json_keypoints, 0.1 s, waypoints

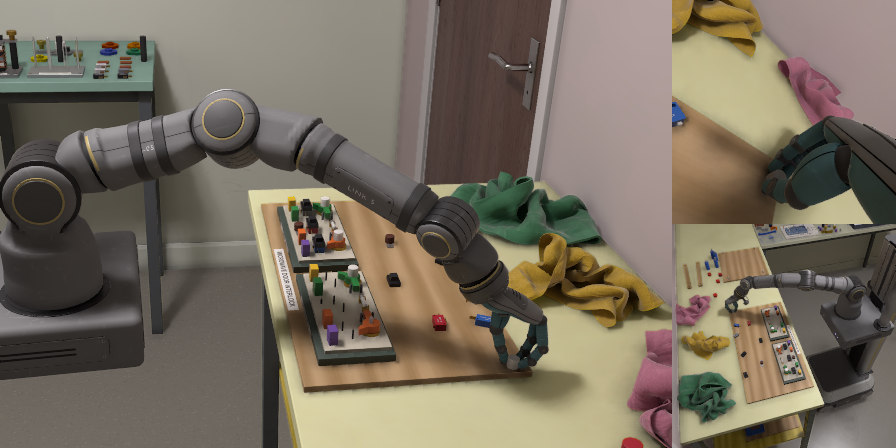R 658 -236 25, 0 0 -100, 95 -32 0, 8, tips 13 28 105, 18 47 105, 4 50 105. Base. Camera 169 -1134 676, 23 88 -43, 97 -23 4
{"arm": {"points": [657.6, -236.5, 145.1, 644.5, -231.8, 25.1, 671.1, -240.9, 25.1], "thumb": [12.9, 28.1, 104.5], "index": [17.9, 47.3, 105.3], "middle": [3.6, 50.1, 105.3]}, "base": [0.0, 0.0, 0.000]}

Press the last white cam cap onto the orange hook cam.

{"arm": {"points": [658.1, -236.4, 155.1, 648.4, -233.1, 35.1, 667.3, -239.6, 35.1], "thumb": [13.3, 34.5, 103.0], "index": [17.2, 42.9, 103.9], "middle": [3.8, 47.5, 104.0]}, "base": [0.2, -0.2, 0.000]}
